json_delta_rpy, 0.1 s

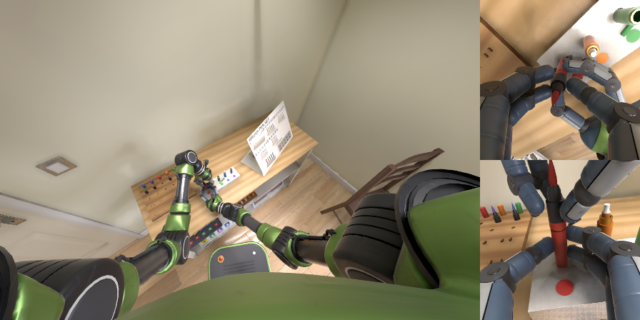R 500 130 66, 91 39 -11, 40 -92 0, 8, tips 0 -13 145, 12 12 146, -12 12 146. L 506 130 112, 4 13 -99, -36 -92 -13, 13, tips 0 15 145, 12 -14 146, -12 -15 146. Base. Camera 103 -10 939, 53 -8 -84, -15 -99 0

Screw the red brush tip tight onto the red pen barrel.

{"right": {"grip": 0.00}, "left": {"position": {"x": 0.5, "y": 0.0, "z": 0.1}, "rotation": {"roll": -0.1, "pitch": -0.2, "yaw": 11.2}, "grip": 0.17}}
